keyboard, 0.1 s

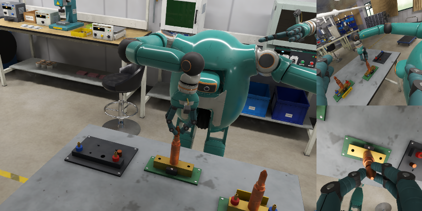R 102 496 768, -8 100 -1, -100 -8 -4, 8, tips 0 -12 145, 12 11 146, -12 13 147. L 471 231 1039, -89 19 -41, -33 34 88, 126, tips 0 75 145, 12 -74 147, -12 -74 147. Base. Camera 681, 3 47 88, 100 -6 0

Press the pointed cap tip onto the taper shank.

R> f4 x8 thumb 0 2 -1 index 0 -2 -1 middle 0 -2 -1
